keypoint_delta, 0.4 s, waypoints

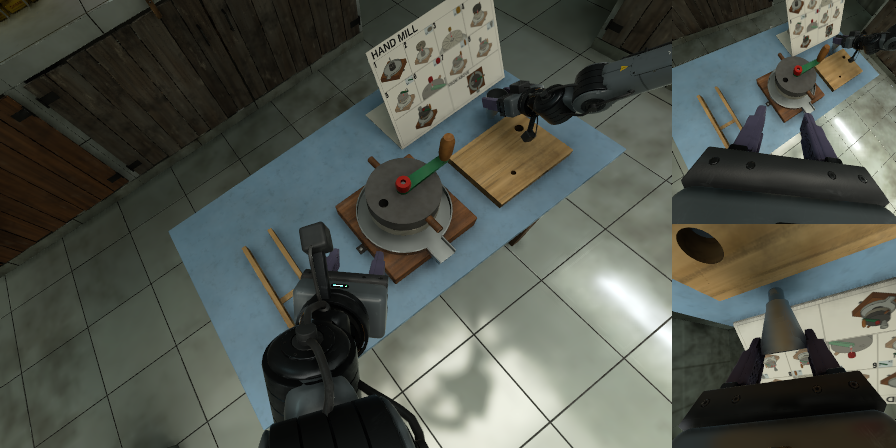R 326 776 710, -32 59 74, -92 0 -39, 57. L -48 425 134, 9 73 67, 99 1 -13, 50. Base. Camera 867, -16 90 41, 98 18 0

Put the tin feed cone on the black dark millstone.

R423393440462500494484500480 L500500501
